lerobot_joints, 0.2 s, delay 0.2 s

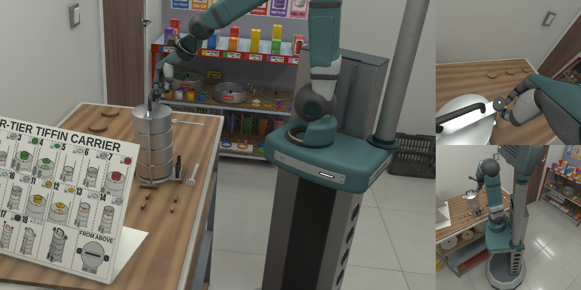R joints 72 -2 127 24 43, 230 -411 1140, 40 10 -91, -26 -94 -22, 2, tips 14 36 123, 16 62 124, 6 43 73. Torso joints 701. Base. Camera 1176 459 1620, -74 -51 -45, -59 80 6
{"j1.pos": 71.8, "j2.pos": -1.9, "j3.pos": 127.4, "j4.pos": 23.8, "j5.pos": 42.8, "grip.pos": 2, "thumb_x.pos": 13.7, "thumb_y.pos": 35.6, "thumb_z.pos": 122.8, "index_x.pos": 16.2, "index_y.pos": 61.9, "index_z.pos": 124.1, "middle_x.pos": 6.1, "middle_y.pos": 43.4, "middle_z.pos": 73.2, "t1.pos": 700.6, "forward.pos": 0.0, "left.pos": 0.0, "turn_left.pos": 0.0}

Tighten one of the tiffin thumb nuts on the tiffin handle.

{"j1.pos": 71.7, "j2.pos": -1.9, "j3.pos": 127.3, "j4.pos": 23.7, "j5.pos": 42.9, "grip.pos": 30, "thumb_x.pos": 15.7, "thumb_y.pos": 17.7, "thumb_z.pos": 124.2, "index_x.pos": 15.0, "index_y.pos": 74.5, "index_z.pos": 126.0, "middle_x.pos": 6.1, "middle_y.pos": 43.5, "middle_z.pos": 73.6, "t1.pos": 700.6, "forward.pos": 0.0, "left.pos": 0.0, "turn_left.pos": 0.0}
